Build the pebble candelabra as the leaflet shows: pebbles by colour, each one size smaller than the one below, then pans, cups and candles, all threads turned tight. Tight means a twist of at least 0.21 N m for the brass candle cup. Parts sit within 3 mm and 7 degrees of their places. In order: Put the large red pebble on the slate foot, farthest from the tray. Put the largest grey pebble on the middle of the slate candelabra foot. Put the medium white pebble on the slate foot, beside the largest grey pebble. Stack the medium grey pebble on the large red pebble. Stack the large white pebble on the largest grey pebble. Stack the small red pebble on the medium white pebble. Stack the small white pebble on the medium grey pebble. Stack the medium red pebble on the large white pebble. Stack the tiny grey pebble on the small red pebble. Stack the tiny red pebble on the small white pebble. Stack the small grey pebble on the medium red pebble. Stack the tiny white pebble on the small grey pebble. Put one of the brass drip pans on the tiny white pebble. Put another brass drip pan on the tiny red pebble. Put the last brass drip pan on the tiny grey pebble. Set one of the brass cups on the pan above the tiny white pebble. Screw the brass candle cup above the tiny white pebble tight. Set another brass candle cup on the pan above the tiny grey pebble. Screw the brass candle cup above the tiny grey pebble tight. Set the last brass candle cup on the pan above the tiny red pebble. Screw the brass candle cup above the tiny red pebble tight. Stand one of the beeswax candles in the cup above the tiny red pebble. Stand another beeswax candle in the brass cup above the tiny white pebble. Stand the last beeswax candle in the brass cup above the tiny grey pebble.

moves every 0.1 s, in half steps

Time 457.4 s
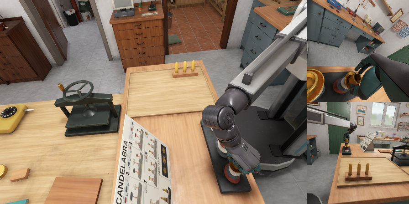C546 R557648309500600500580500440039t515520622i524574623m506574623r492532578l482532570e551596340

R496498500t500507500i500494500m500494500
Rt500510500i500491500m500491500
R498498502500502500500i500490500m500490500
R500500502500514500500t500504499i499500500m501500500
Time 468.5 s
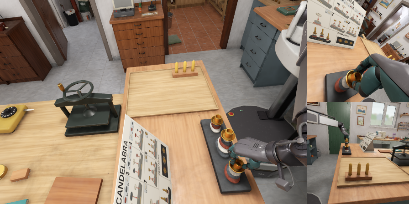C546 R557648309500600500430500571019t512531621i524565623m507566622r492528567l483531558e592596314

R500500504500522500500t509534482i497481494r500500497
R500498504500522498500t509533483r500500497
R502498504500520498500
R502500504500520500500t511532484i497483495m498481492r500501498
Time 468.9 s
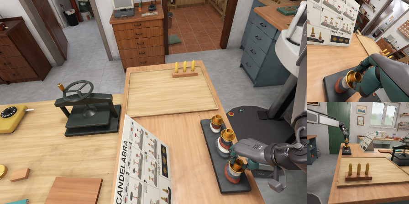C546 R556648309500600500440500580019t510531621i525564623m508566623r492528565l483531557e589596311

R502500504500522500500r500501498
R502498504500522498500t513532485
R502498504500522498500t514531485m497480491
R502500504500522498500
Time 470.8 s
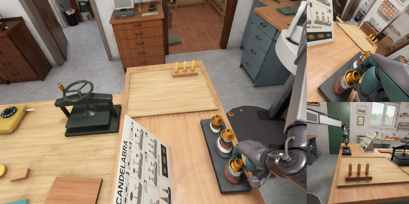C546 R558648309500600501477499597019t509531621i524568623m505562621r492529564l483531557e581596304

R494472502t502500500i499501500r500500499
R494448506t502498500i500503500m500502500r500500499
R493426520500498500500t503493500i500505500m501506500r500500503l500500504
R492420540500494500500t503490500i500508499m501511500r500501507
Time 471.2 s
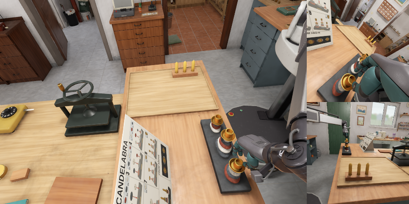C546 R556638311500600500477500597026t512527621i523572623m506566622r492529566l483531558e580587306

R487438569500490498500i500506500m501510501r500501505l500500509
R481464595500486500500t502496501i501502500m500505501r500500503l500499507
R477478607500484500500r499502507l499501508
R479480607500484500500i500498500
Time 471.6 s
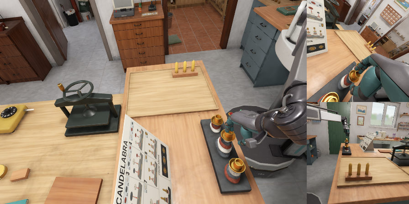C546 R553629328500600500468500595041t514520622i524577623m506575623r492530573l482531566e580579324

R479482609500484500500r499501503l500502504
R479482609502484500500r500501502
R477482609502484500500r500500501
R477482607500484500500
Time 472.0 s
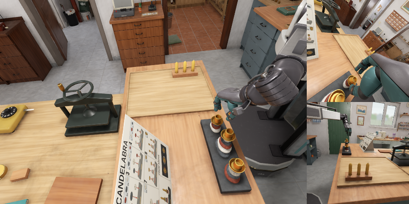C546 R549625351501600500457500590041t515520622i523575623m506575623r491531578l482532570e581576347

R479486609500484502500
R479488609502484502500
R479492609502486500500
R477494607500486500500
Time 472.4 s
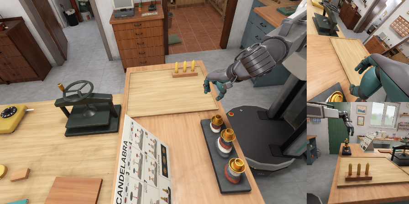C546 R544622374500600500446500584041t515520622i523575623m506575623r491531578l482532570e581574369

R477498609500484500500
R479500609502484502500
R479504609502484502500
R479508609500484500500
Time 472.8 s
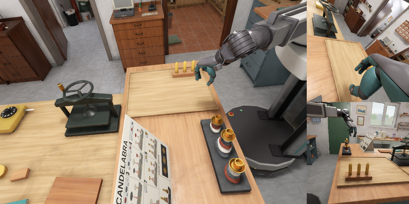C546 R540622397500600500437500577041t515520622i523575623m506575623r491531578l482532570e581574391

R479512609500484500500
R479516609502484502500
R479520607502486502500
R479524607500486500500
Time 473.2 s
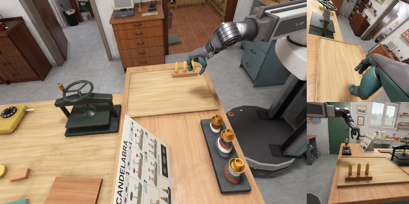C546 R536626420500600500428500569041t515520622i523575623m506575623r491531578l482532570e581577413

R479526605500486500500
R479530605500484502500
R479532605502484502500
R479534605502486500500
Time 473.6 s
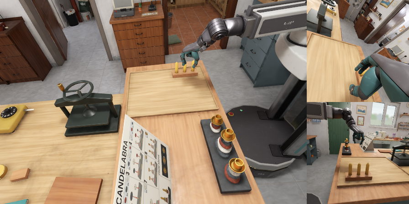C546 R531632442500600500420500560041t515520622i523575623m506575623r491531578l482532570e580582433

R479534603500486500500
R479536605500486502500
R479536605500486502500
R479536603500486500500
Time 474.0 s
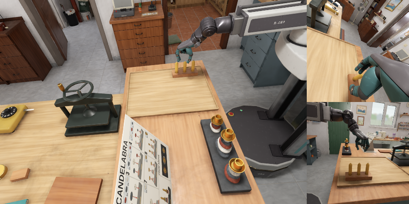C546 R527639463500600500414500551041t515520622i523575623m506575623r491531578l482532570e577588453

R479534599500486500500
R479532593502486502500
R484526573502490502500
R489518552500494500500
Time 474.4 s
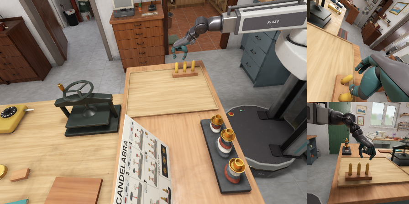C546 R524645481500600500410500543041t515520622i523575623m506575623r491531578l482532570e574593470

R492510532500496500500
R495506518
hold
hold
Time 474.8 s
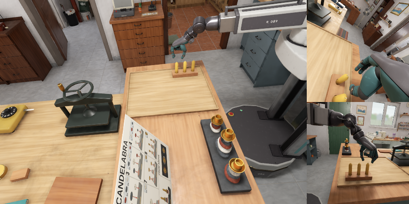C546 R522647487500600500409500541041t515520622i523575623m506575623r491531578l482532570e573594474

hold
hold
hold
R491514484t500504500i500496500m500496500
R484528469t501506499m500497499r500500499
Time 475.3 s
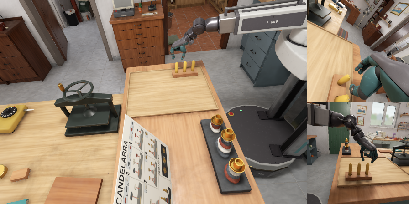C546 R521649484500600500409500541037t515521622i523573623m506573623r491531578l482532570e573595473

R485544475t501516496i500491499m500492498r500499497l501499498
R493554490500498500500t500501500i500499500m500499500r500500499l500500501
R498554498
R500546502r500501501l500501502
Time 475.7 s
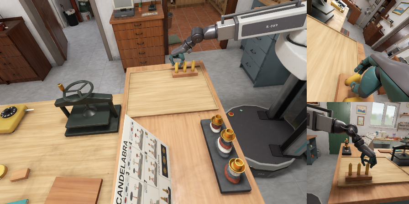C546 R520660482500600500408500540030t515525622i523571623m506571623r491531578l481532570e571604470

R500532502i500501500
R500518502
R500508500
hold
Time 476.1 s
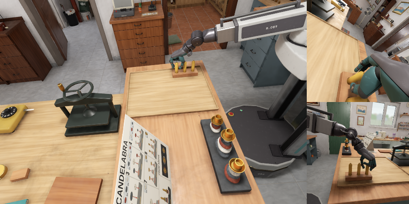C546 R520663482500600500408500540032t515524622i523571623m506571623r491532578l481532571e571608470

hold
R498500502
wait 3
Rt500504500i500496500m500496500
Rt500508500i500493500m500493500
Rt500510500i500490499m500490500
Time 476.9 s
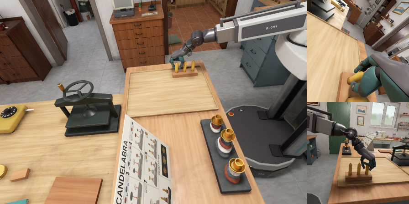C546 R520663482500600500408500540022t515529622i524566623m506566623r491532578l481532571e571608470

Rt500505500i500494500m500495500
Rt500504500i500496500m500495500
Rt500499500i500497500m500500499
Rt500506498i500499500m500496499l501500500
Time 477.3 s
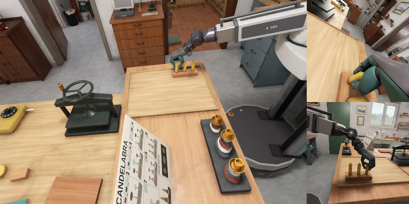C546 R520663482500600500408500540016t515531623i524561623m506563623r491532578l482532571e571608470

Rt502519492i499494498m500491496r500499496l501499497
Rt504530486i498488496m499485493l502499496
Rt504531484i497485495m499483491r500499496
R500488502t503526488i498487497m499484493r500499496l502500496
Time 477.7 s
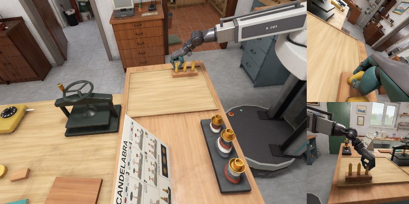C546 R520663482500600500408500540011t516535621i523560622m506562623r492531575l483531567e571608470

R500464502t502520492i498491498m500487495r500499496l501499496
R497448482r500499496l501499496
R495448448500496500500t501519492i499492498m500488495r500499496l501499496
R492460418500494500500t501518493i499493498m500489495r500499496l501500496
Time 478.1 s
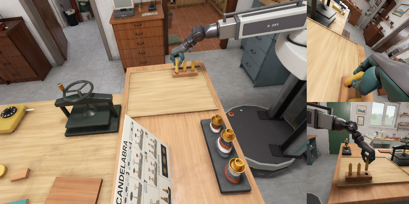C546 R520653474500600500408500539012t516534622i523559622m506562623r492529570l483530561e571600466

R491472397500494500500t501519492r500499496
R489482393500492500500t501520492m499488495r500499496l500500498
R489484391498492500500t502522491i499492498r500500496l500501498
R491486393498492498500t502521491m499487494r500500496
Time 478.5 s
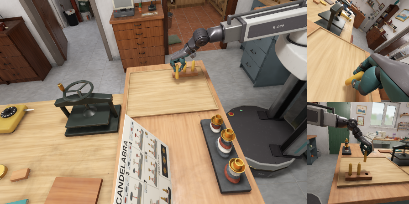C546 R518649451500600501406500534012t515534622i524559622m505562623r492529566l483531557e570596449

R491484393498492500500
R489484391498492500500t501520492r500500497
R489484393498492500500
R493484392498492500500t501519492i498493498m500488495
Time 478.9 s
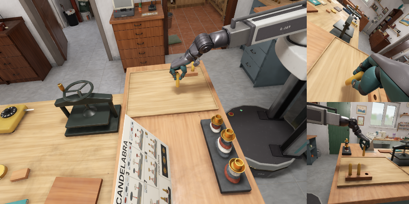C546 R516645428500600501404500529012t515534622i524559622m505562623r492529564l483531556e568593431

R495484392498492500500
R499484394498492500500i499494498m500489495
R503482392498490500500i499493498
R509482392498490500500t502520492m500488495
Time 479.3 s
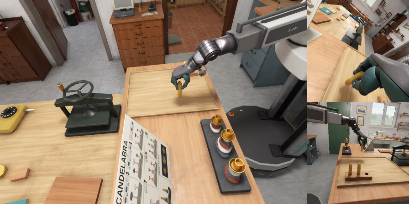C546 R517642404500600501403500523012t515534622i524559622m505562623r492529564l483531556e568591413

R511482394498492500500t502521491i498492497m500487494
R515482395498492500500t502524489i498490497m500485493
R519482395500490500500t502526488i498488497m500484493
R525482397500490498500t503528486i498487496m500483492
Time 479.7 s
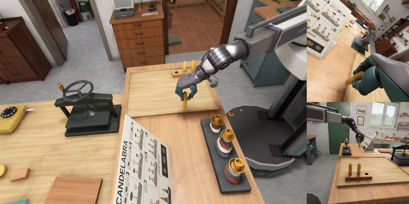C546 R520638384499600501401499517011t515534621i523559622m506562623r492529564l483531556e570587395

R529482399498492498500
R535482398498492500500t503526487i498489496m499484492
R537482400498492500500t502524489i498491497m498485493
R541482402498490500500t502523490
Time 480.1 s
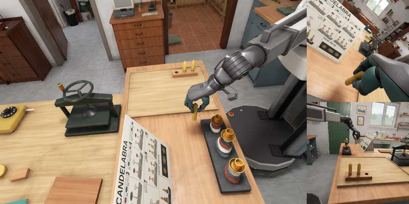C546 R528634359500600501401500511011t515535621i523559622m506563623r492529564l483531556e575584377

R545482404498490500500t502525488i498489496m499484492
R547482404498492498500t503526488i498488496m500483492
R549482404498492498500
R549482404498490500500t503527487
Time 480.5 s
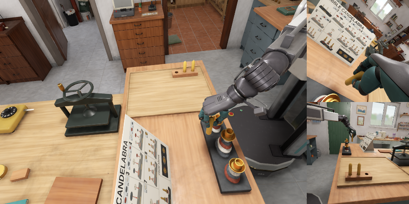C546 R539631338500600500400500504011t515534621i523559622m506562623r492529564l483531556e583581361

R549482406500490500500
R547482408500492498500
R547482410498492498500
R540484422498492500500
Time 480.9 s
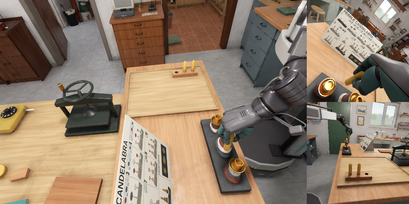C546 R548627321500600501400500499011t515535621i523559622m507563623r492529564l483531556e591578345

R529488443
R516496467
R507502486498498498500
R500506496t501519492i499492498m499486494l501500500
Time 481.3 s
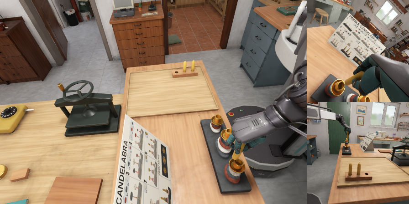C546 R553627312500600500400500496011t515535621i523559622m507563623r492529564l483531556e595577337

Rt501518493i499493498m499487494
R498500504
hold
hold
hold
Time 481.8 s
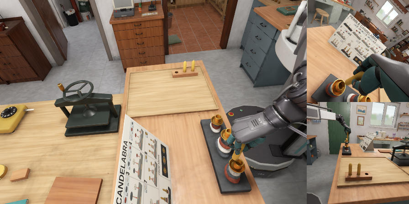C546 R553627312500600500400500496012t515534622i523559622m506562623r492529564l483531556e594577337

Rt502520492m499486494
hold
hold
R502500498498500496500
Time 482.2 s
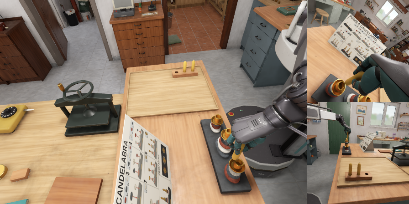C546 R553627312501600500400501496012t515534622i523559622m505562623r492529564l483531556e594577337

R506502496495500490500
R508502494491500488500
R508502496491500488500
R504508498495500490500
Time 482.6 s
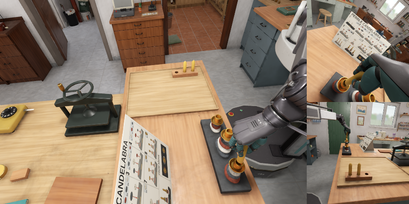C546 R555628310509599494400509496012t515534622i523559622m505562623r492529564l483531556e593577338

R500514500496500494500
R498514502
R496508506
R494504506
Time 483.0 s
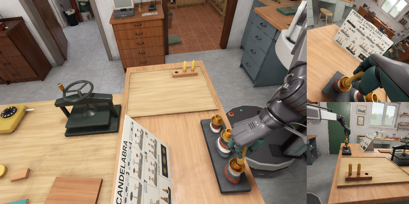C546 R555630310511599493401511496012t515534622i523559622m505562623r492529564l483531556e592578339

R496502504504500502500
R502502498507500510500
R510502495511500517500
R512506495511500517500
